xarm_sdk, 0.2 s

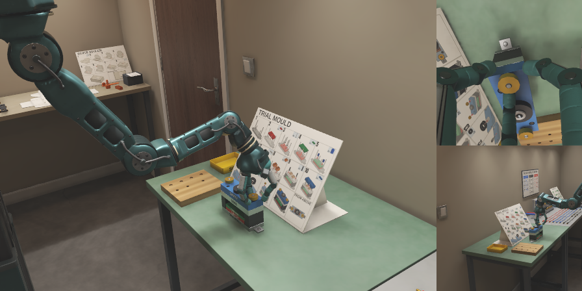R 577 -75 118, -1 0 -100, -74 67 1, 42, tips 0 -28 152, 24 14 152, -28 16 153. Base. Camera 16 -977 746, 41 82 -39, 88 -47 -7
arm.set_servo_cartesian([577.0, -75.4, 117.7, 179.7, -0.4, -132.2])
arm.set_gripper_position(242)
arm.move_thumb(0.0, -27.7, 151.9)
arm.move_index(24.3, 14.0, 152.1)
arm.move_middle(-28.0, 16.1, 153.3)
base.move(0.0, 0.0, 0.0)

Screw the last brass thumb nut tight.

arm.set_servo_cartesian([577.0, -77.6, 117.9, 179.8, -0.3, -132.3])
arm.set_gripper_position(223)
arm.move_thumb(0.0, -27.0, 151.9)
arm.move_index(23.8, 13.8, 152.0)
arm.move_middle(-23.0, 13.2, 152.3)
